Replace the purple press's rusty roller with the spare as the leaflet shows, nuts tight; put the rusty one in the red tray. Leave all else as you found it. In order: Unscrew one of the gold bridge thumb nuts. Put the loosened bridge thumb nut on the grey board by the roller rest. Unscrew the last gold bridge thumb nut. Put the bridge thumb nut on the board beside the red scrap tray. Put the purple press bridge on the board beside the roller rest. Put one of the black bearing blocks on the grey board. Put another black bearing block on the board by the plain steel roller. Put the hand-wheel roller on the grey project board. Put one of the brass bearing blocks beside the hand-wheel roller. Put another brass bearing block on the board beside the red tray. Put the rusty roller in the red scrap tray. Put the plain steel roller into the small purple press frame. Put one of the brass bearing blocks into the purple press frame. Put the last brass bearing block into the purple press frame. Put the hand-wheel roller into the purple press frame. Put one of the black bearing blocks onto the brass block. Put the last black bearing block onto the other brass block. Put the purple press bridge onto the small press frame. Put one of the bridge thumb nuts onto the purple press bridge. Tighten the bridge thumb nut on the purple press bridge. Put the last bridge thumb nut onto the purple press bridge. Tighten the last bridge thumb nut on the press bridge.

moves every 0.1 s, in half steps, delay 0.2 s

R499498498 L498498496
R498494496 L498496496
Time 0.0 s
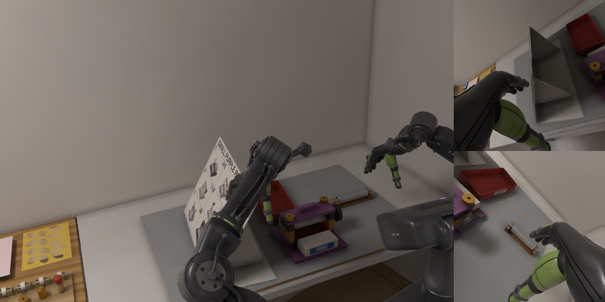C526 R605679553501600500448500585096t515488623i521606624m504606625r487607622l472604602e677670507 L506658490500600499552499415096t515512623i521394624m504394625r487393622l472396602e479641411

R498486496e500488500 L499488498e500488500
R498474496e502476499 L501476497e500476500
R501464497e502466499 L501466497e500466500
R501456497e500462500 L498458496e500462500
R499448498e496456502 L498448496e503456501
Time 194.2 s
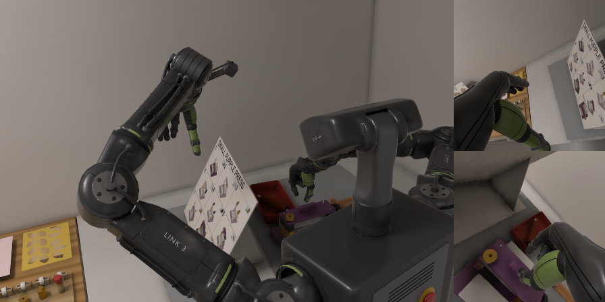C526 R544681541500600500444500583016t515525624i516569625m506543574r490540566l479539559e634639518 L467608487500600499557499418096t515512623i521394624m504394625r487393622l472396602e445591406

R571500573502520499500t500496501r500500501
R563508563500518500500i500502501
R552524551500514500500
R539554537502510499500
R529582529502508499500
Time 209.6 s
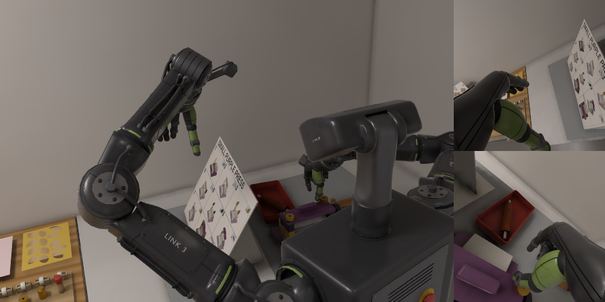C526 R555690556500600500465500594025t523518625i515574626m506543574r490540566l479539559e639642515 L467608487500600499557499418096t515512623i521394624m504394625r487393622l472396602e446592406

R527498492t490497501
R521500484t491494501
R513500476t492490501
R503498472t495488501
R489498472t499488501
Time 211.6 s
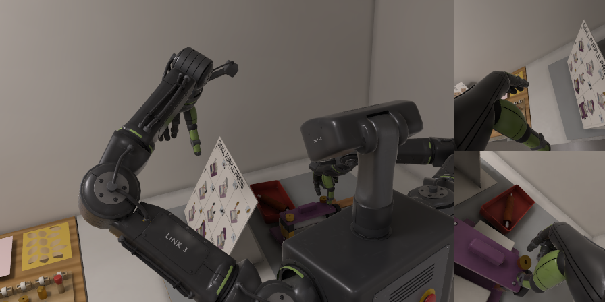C526 R560690549500600500465500594025t515519625i515574626m506543574r490540566l479539559e645642511 L467608487500600499557499418096t515512623i521394624m504394625r487393622l472396602e446591406

R477496507t502507500
R480498514t503510499
R490498520t502512499
R499496522t500513499
R512496521t498511499
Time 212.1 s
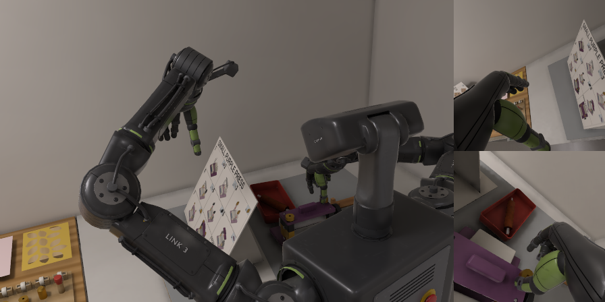C526 R555690553500600500465500594032t516512625i515574626m506543574r490540566l479539559e640643515 L467608487500600499557499418096t515512623i521394624m504394625r487393622l472396602e446592407

R521496517t496507499
R526498508t496503499
R523498498t497499500
R520496491t498496501
R515496484t499494501
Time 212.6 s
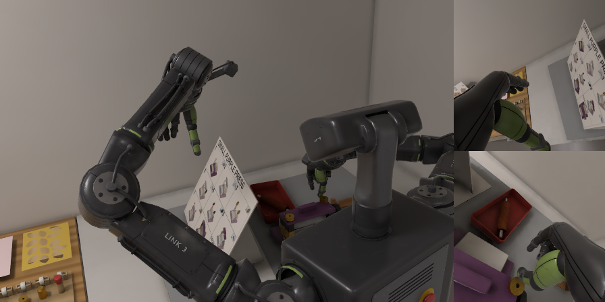C526 R558690558500600500465500594017t516527623i515574626m506543574r490540566l479539559e641643514 L467608487500600499557499418096t515512623i521394624m504394625r487393622l472396602e446591406

R507498477t500492501
R501498473t501490501
R492498473t502488502
R482498475t504487502
R471498480t507488502
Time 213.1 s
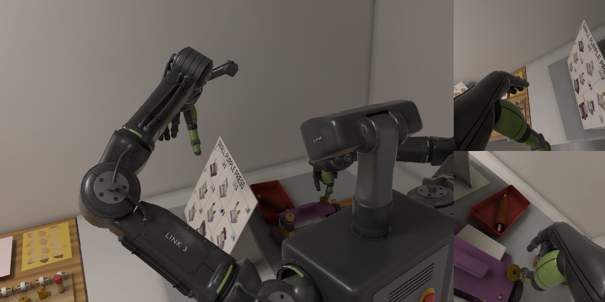C526 R562690555500600501465499594017t511527623i515574626m506543574r490540566l479539559e645642511 L467608487500600499557499418096t515512623i521394624m504394625r487393622l472396602e446591406

R466498489t510493501
R470498503t510500500
R477498513t507505500
R491498518t503506499
R502496519t500506500
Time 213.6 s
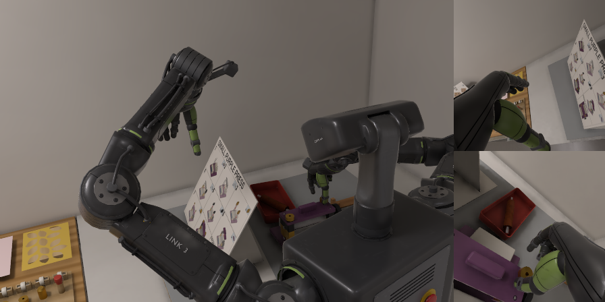C526 R556690552500600500465500594033t517511625i515574626m506543574r490540566l479539559e640643514 L467608487500600499557499418096t515512623i521394624m504394625r487393622l472396602e446592406

R511496515500500500500t497506500
R518496514t494506500
R524498509t491505499
R530498503t489504499
R531498495t487499500
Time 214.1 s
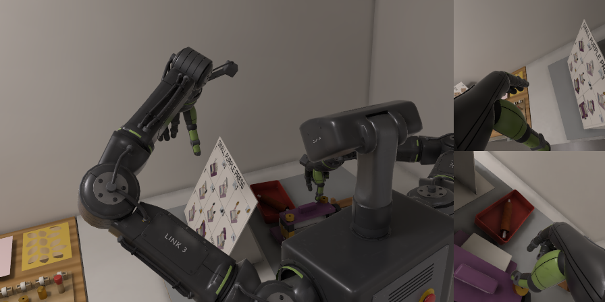C526 R556690557500600500465500594026t525518625i515574626m506543574r490540566l479539559e640643515 L467608487500600499557499418096t515512623i521394624m504394625r487393622l472396602e446591406

R524500485t490494500
R512500474t492491501
R501498473t498492501e505490497
R489498476t502495501e495496503
R480496481t504497501e489498510
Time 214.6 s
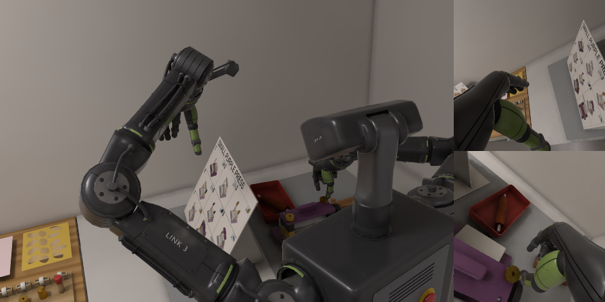C526 R562690556500600500465500594021t510522623i515574626m506543574r490540566l479539559e645643511 L468608487500600499557499418096t515512623i521394624m504394625r487393622l472396602e446591406

R475500485t506499501
R472498493t509501501
R473498504t511505500
R476498511t511508500
R484496518t510513499
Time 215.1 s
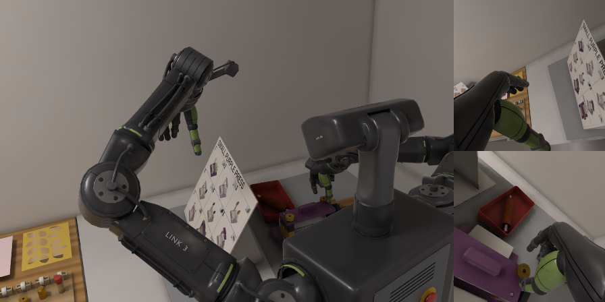C526 R558690552500600500465500594032t508511624i515574626m506543574r490540566l479539559e642642513 L467608487500600499557499418096t515512623i521394624m504394625r487393622l472396602e445591406

R496496524t506515499
R510498522t501511499
R518496514t497502500
R513482505t495497501
R507472492
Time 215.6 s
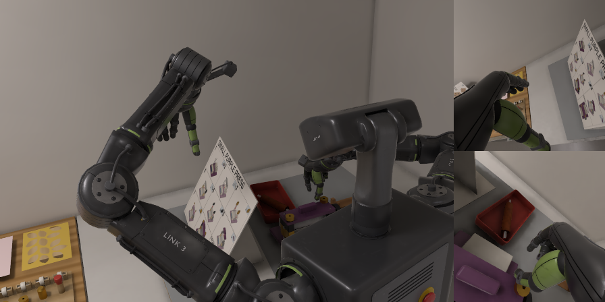C526 R555690557500600500465500594021t520523624i515574626m506543574r490540566l479539559e639642515 L467608487500600499557499418096t515512623i521394624m504394625r487393622l472396602e445591406

R514480458t496495501
R524492429t498498500
R519496447
R508498479
hold
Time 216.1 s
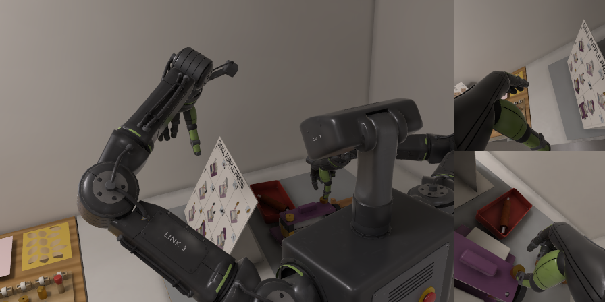C526 R560687550500600500465500594024t515519625i515574626m506543574r490540566l479539559e644641511 L467608487500600499557499418096t515512623i521394624m504394625r487393622l472396602e445591406

hold
hold
R499496498
R501496497500496500500t500504499i500497499
R501498497500490500500t501510498i501491498m500500498r500500498l500500499
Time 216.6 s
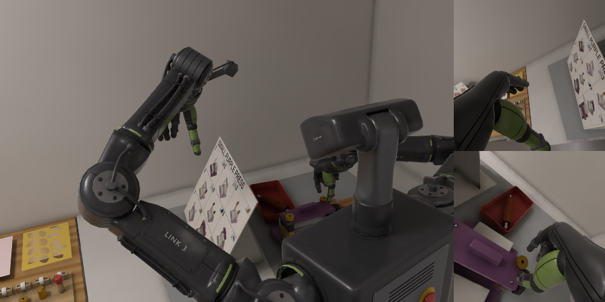C526 R561687548500600500465500594025t515519625i515574626m506543574r490540566l479539559e645641511 L467608487500600499557499418096t515512623i521394624m504394625r487393622l472396602e446591406

R499502498500482500500t500504500i500497500m501500500r500500499l501500500
R498504496500472500500t501508499i501492499m500500498r500500498l500500499
R499504498502468499500t500499501i500501501m500500501r500500501l500500501
R501504497503468501500t500508498i500492498m500500499r500500499l500500499
R500504496501468502500t500496501i499503501m500500502r500500501l500500501
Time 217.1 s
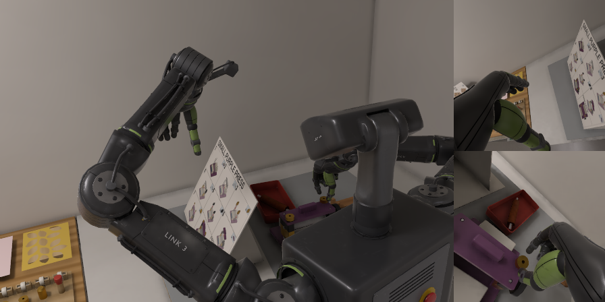C526 R561688548500600500453500588015t515526624i516569625m507543573r490540565l479539559e647641509 L467608487500600499557499418096t515512623i521394624m504394625r487393622l472396602e446591406

R499502498500466500500t500496501m500500501
R499502498500470500500
R499502498500476500500
R500504496500482500500t500506500i500495500
R500504496
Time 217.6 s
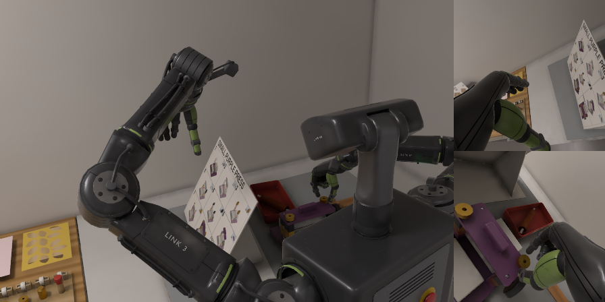C526 R561689548500600500428500570016t515525625i515569625m506543574r490540566l478539560e651641506 L467608487500600499557499418096t515512623i521394624m504394625r487393622l472396602e446591406

Rt500506500i500495500
R499500498i500499500
Rt500507498i501492498m500500499l501500499
Rt501515495i502485495m500500497r500500497l501500497
Rt502520493i503480493
Rm500500497r500500497
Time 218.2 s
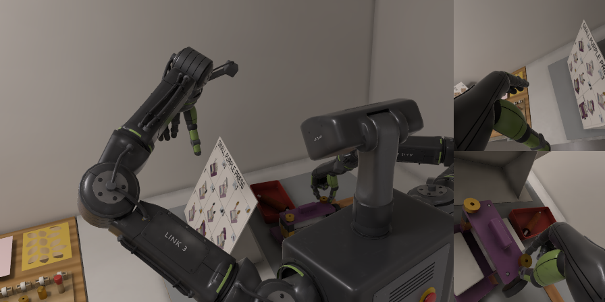C526 R561691548500600500423500564009t515530625i515565625m507543574r490540566l479539559e651641506 L467608487500600499557499418096t515512623i521394624m504394625r487393622l472396602e445591406

Rt502520493m500500497r500500497l501501497
R500496496500512500500m500500497r500500497
R500498496500534500500m500500497r500500497
R498498496500550500500t502519494m500500497r500500497l500500498
R499496498500556500500
R499496498500556500500t505519494m500500497r500501498l500500498
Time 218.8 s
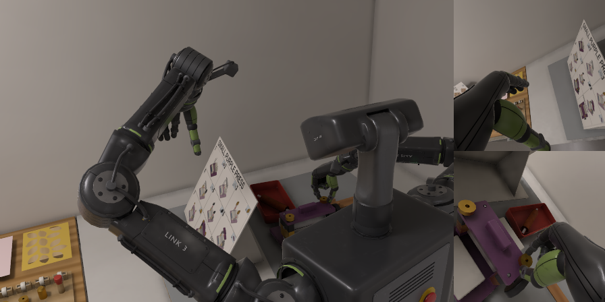C526 R561691548500600500431500572008t514531624i516564625m507543568r491540560l479540554e650641506 L467608487500600499557499418096t515512623i521394624m504394625r487393622l472396602e446591406

R502498499500556500500
R502498499500556500500e461498529
R501498497499556498500t507520494m500501498r499501499l500501499
R501498497499556498500
R501498497500556500500
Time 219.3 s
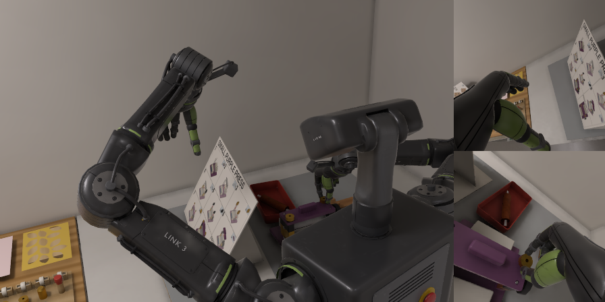C526 R561691548499600500476500597008t512531624i516564625m507544565r491541558l479540552e643642512 L467608487500600499557499418096t515512623i521394624m504394625r487393622l472396602e446591406

R501498497500546500500t508520493m500501499r500501499l500501499
R501498497499532498500
R501498497499524498500
R501498497500520500500t510520494r500501499
R501498497500492500500
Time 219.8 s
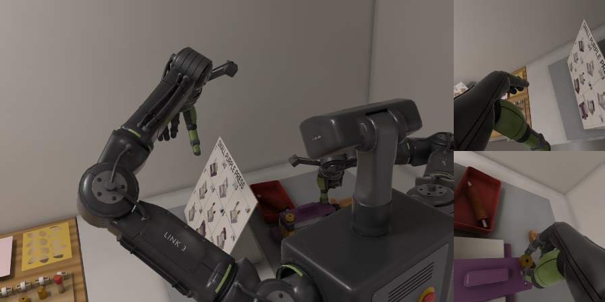C526 R561691548500600500520500598009t511530624i516564625m507545562r490542556l478541551e633643519 L467608487500600499557499418096t515512623i521394624m504394625r487393622l472396602e446591406

hold
Rt511521493
hold
hold
R499494498t505511497i500491497
